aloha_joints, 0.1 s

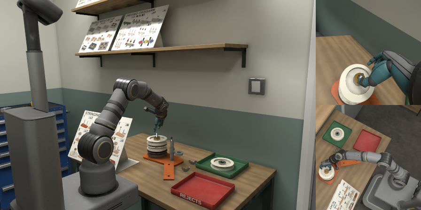R joints -4 34 10 84 35 30 -28, 594 197 176, -9 33 -94, 94 33 2, 30, tips 13 11 104, 13 70 105, 5 37 62. Torso joints 559. Base. Camera -411 -765 574, 71 68 -18, 68 -73 -2
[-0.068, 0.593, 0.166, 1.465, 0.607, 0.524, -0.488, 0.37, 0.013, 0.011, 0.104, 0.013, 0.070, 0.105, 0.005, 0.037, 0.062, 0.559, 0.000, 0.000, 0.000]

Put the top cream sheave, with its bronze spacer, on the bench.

[-0.068, 0.593, 0.166, 1.465, 0.606, 0.524, -0.488, 0.40, 0.013, 0.008, 0.104, 0.013, 0.071, 0.105, 0.005, 0.037, 0.063, 0.559, 0.000, 0.000, 0.000]
